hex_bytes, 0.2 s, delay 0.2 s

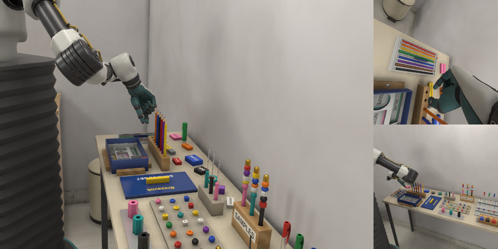R -138 382 1274, 30 88 -36, 30 27 91, 11, tips 15 29 124, 15 65 126, 6 44 74, -10 40 66, -22 39 60. Base. Camera 494, 2 29 96, 100 -5 0

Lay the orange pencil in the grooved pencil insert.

74B7A27E384A5D19A8E2F800800800800800800800800800800800800800800800800800800
